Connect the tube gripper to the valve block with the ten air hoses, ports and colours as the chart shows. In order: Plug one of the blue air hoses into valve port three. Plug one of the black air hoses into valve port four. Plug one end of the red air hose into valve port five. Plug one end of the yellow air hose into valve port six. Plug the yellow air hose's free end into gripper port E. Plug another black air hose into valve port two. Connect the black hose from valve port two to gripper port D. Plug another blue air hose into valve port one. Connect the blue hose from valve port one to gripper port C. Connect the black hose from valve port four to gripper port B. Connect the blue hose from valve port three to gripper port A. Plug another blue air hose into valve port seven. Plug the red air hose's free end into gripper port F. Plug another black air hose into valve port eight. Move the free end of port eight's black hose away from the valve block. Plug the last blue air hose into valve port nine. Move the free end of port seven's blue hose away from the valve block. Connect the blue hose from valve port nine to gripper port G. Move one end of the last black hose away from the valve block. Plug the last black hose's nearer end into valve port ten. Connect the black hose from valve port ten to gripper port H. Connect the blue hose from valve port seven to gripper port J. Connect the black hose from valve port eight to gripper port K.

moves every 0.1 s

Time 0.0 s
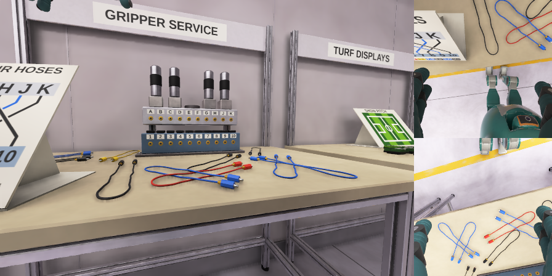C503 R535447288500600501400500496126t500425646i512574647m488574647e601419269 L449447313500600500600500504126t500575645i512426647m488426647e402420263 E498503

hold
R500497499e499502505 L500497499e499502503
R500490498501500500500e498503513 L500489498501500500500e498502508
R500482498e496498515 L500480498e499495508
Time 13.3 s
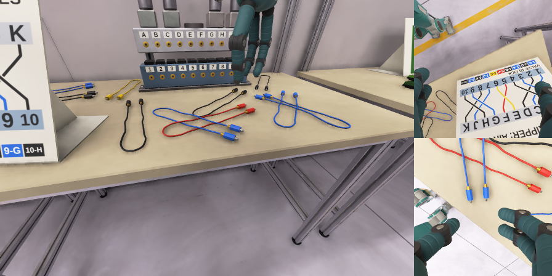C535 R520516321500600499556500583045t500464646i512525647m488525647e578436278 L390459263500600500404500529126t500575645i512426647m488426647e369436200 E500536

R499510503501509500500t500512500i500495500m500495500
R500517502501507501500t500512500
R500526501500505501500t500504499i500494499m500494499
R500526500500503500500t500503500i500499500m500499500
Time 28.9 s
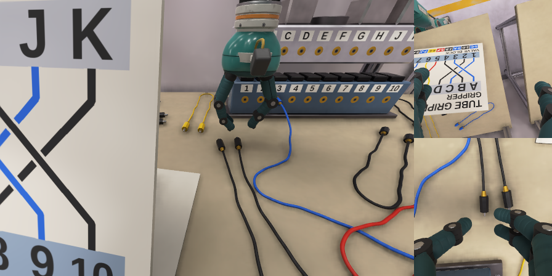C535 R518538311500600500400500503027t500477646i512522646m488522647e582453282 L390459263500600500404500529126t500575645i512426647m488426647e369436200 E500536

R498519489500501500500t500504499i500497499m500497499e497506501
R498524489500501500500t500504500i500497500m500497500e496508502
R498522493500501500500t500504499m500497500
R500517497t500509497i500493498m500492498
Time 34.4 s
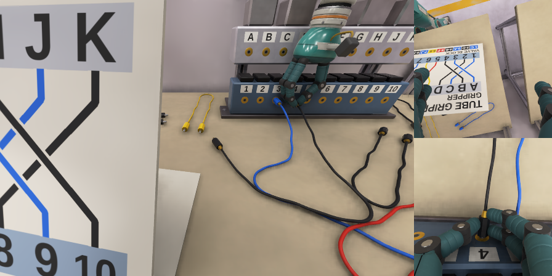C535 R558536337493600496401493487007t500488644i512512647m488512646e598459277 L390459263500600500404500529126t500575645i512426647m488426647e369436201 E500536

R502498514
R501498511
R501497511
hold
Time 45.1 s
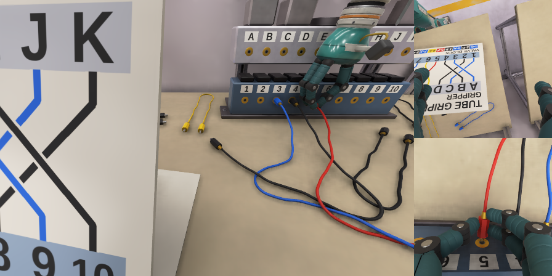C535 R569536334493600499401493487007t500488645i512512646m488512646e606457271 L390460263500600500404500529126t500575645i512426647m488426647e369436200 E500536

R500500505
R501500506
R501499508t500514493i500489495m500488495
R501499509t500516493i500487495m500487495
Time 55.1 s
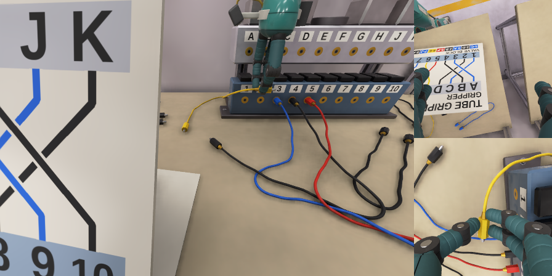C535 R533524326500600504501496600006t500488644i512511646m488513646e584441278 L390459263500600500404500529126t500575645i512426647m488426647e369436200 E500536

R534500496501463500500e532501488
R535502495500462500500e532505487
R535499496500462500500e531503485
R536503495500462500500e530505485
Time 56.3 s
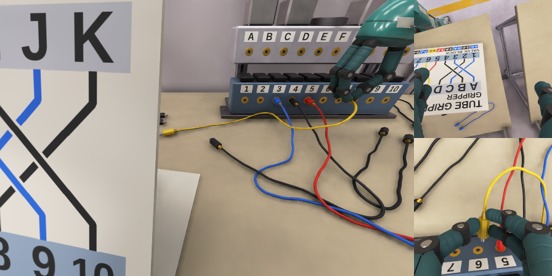C535 R577528324492600500400492497006t500488644i512511646m488513646e617449261 L390460263500600500404500529126t500575645i512426647m488426647e368436200 E500536

R511523519501488500500e492513512
R505521518501494499500t500510496i500491497m500490497
R501514514
R500507507500500500500
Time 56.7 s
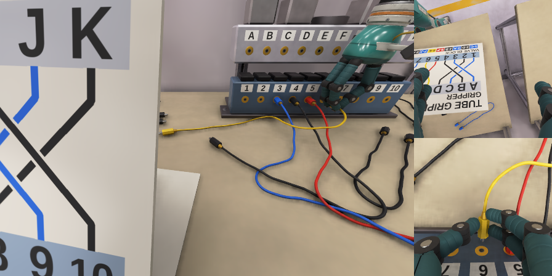C535 R579536331493600500401493488007t500488644i512511646m488513646e614454265 L390459263500600500404500529126t500575645i512426647m488426647e369436200 E500536

Ri500490496
R500501500t500511495m500490496
hold
R500500501
R500499503
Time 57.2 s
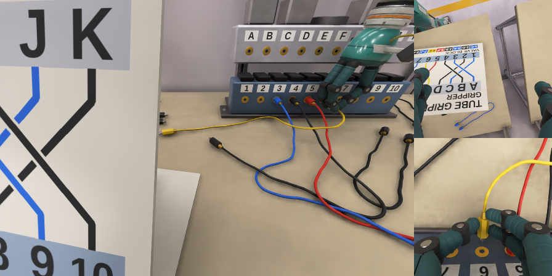C535 R579536331493600500401493489007t500488644i512511646m488512646e613455266 L390459263500600500404500529126t500575645i512426647m488426647e369436200 E500536

R500498506499500500500
R499498508498500499500
R499499507498500499500
R500499507
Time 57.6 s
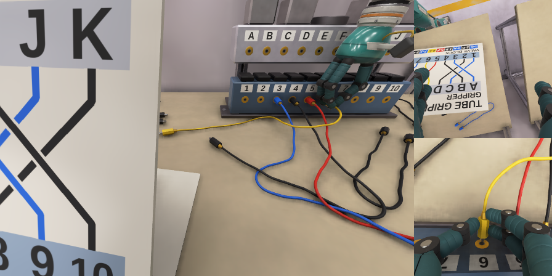C535 R579536334493600497401493489007t500488644i512511646m488512646e610456269 L390459263500600500404500529126t500575645i512426647m488426647e369436200 E500536

R500499506
R500500506
R501500507500500500500t500512495i500490496m500489496
R501499508t500514494i500488495m500488495
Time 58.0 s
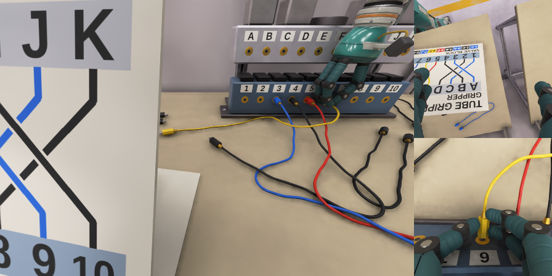C535 R579536336493600496401493489007t500488644i512511646m488513647e608457271 L390459263500600500404500529126t500575645i512426647m488426647e369436201 E500536

R500499509t500516493i500487494m500486494
R501499510t500516492i500486494
R501498512m500485494
R501498514
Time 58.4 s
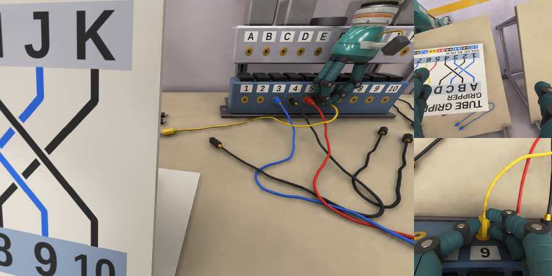C535 R579535338494600496401493489006t500489644i512511646m488513647e606458272 L390459263500600500404500529126t500575645i512426647m488426647e369436201 E500536

R501498514
R501497512
R501497512
hold
hold
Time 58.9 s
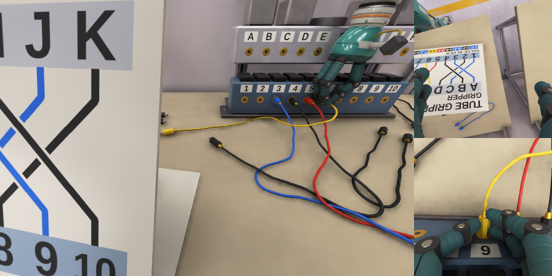C535 R579535338494600495401493488006t500489644i512511646m488513647e605459273 L390459263500600500404500529126t500575645i512426647m488426647e369436201 E500536

R500498508
R500499503
R499500500
R499500497
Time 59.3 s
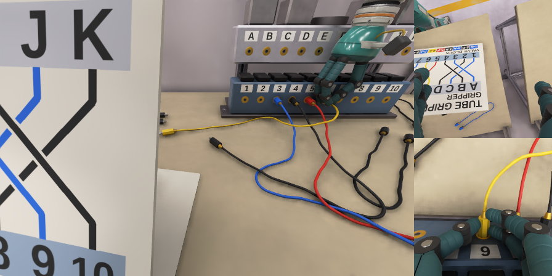C535 R579535337494600496401493489006t500489644i512511646m488513647e607458271 L390459263500600500404500529126t500575645i512426647m488426647e369436200 E500536

Rt500510495i500491496m500490495
R499501498t500500499i500501499m500499498
Rt500493501i500507500m500505499
Rt500492502i500508501m500506501
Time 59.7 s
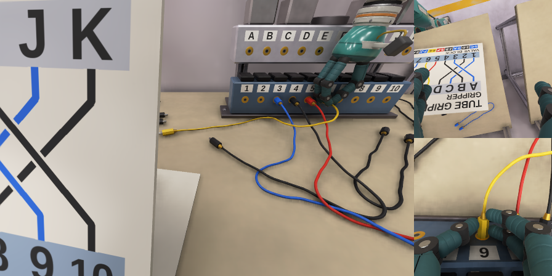C535 R579535337493600497401493489010t500486644i512512646m488514646e608457270 L390459263500600500404500529126t500575645i512426647m488426647e369436200 E500536

R500500499t500493502i500507501m500506501
Rt500497501m500503501
Ri500501500m500501500
R500498500
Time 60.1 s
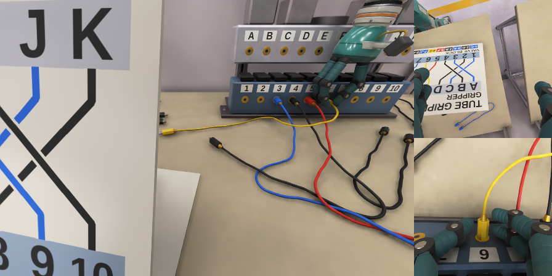C535 R579535336493600497401493489022t500480646i512519647m488519647e608457270 L390459263500600500404500529126t500575645i512426647m488426647e369436200 E500536

R500494495e502492497
R499489489
R496483481500497500500
R492481475500493500500
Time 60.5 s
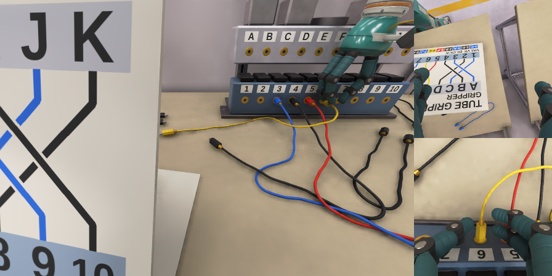C535 R578531331494600497401493487022t500480646i512519647m488519647e611453267 L390460263500600500404500529126t500575645i512426647m488426647e369436200 E500536

R483483477500486500500
R473490482500478499500i500501500m500501500
R465496487500471499500e490494507
R460498489501466499500t500499500m500501500
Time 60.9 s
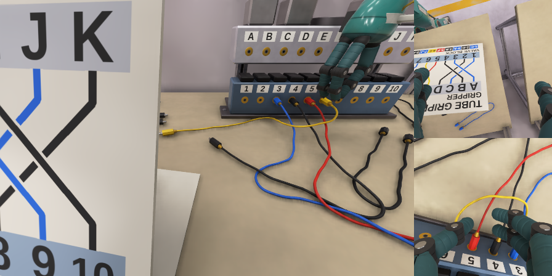C535 R567526323496600496410495457022t500480646i512519647m488519647e612449266 L390459263500600500404500529126t500575645i512426647m488426647e369436200 E500536

R458499490501465499500i500501500m500501500
R459500490501465499500m500501500
R463500490501469500500
R468500492501473500500e484498510
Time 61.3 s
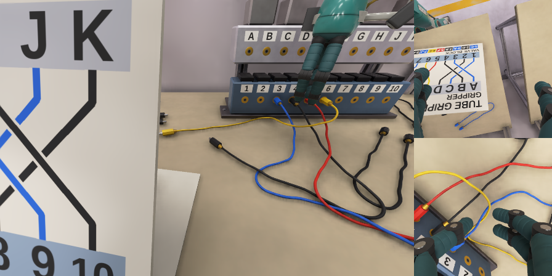C535 R550526318499600497443497418024t500479646i512520647m488520647e604449271 L390459263500600500404500529126t500575645i512426647m488426647e369436200 E500536

R477500494501481500500
R485500496501488500500
R493500498500494500500
hold
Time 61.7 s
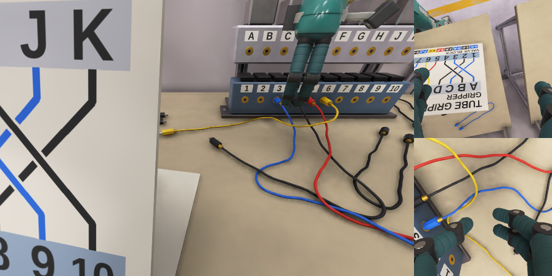C535 R543526316500600498462499408024t500479646i512520647m488520647e600448273 L390459263500600500404500529126t500575645i512426647m488426647e369436200 E500536

hold
B500500501
B501504508
B503512520
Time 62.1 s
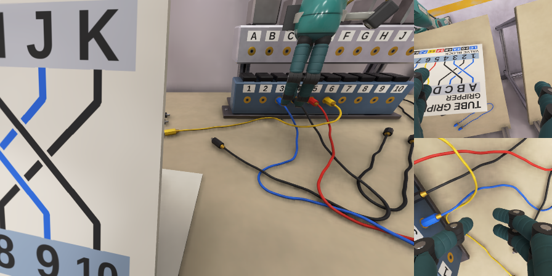C535 R543526316500600498462498408024t500479646i512520647m488520647e601449273 L391459263500600500404500529126t500575645i512426647m488426647e369436201 E500536

B505520533
B507527544
B507530550
B507530550
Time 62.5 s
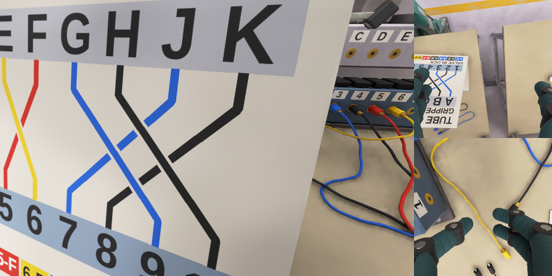C535 R543526316500600498462498408024t500479646i512520647m488520647e604448271 L390459263500600500404500529126t500575645i512426647m488426647e371436202 E500536

B506527546
B505522538
B504515527
B502507512
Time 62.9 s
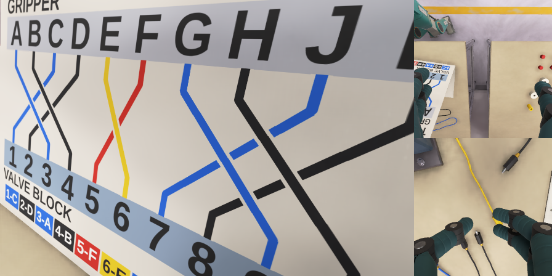C535 R543526316501600498462498408024t500479646i512520647m488520647e602449273 L390460263501600500404501529126t500575645i512426647m488426647e370436201 E500536

hold
hold
hold
hold
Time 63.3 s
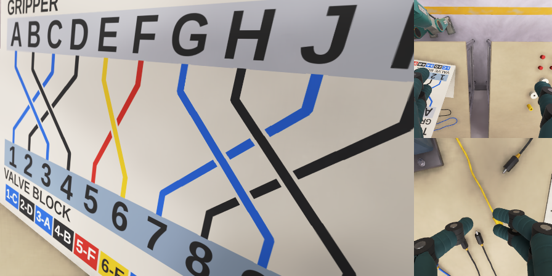C535 R543526316500600498462498408024t500479646i512520647m488520647e600449273 L390459263500600500404500529126t500575645i512426647m488426647e368436200 E500536

hold
hold
hold
R496500499500494500500t500499500i500501500
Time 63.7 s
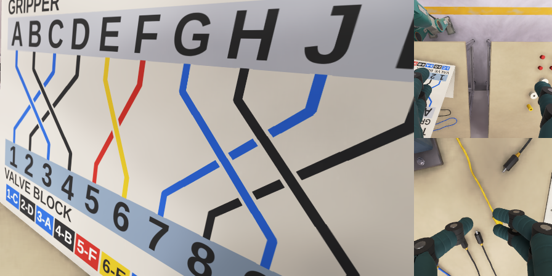C535 R543526316500600498463498407024t500479646i512520647m488520647e600449273 L390459263500600500404500529126t500575645i512426647m488426647e369436200 E500536

R491500498501488500500m500501500
R485500497501483500500
R481500496501481500500
R482500496500483501500
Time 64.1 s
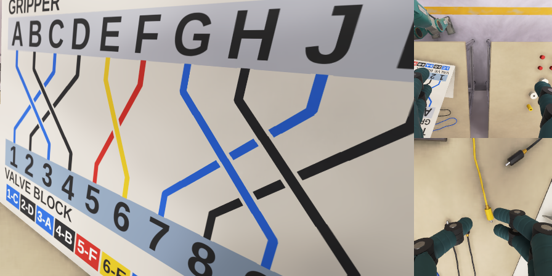C535 R536526315500600500487500401026t500478646i512521647m488521647e597449275 L390459263500600500404500529126t500575645i512426647m488426647e369436200 E500536

R486502497500487501500
R487513497501489500500
R487523497501489500500e490510507
R491525498500493500500e492511506
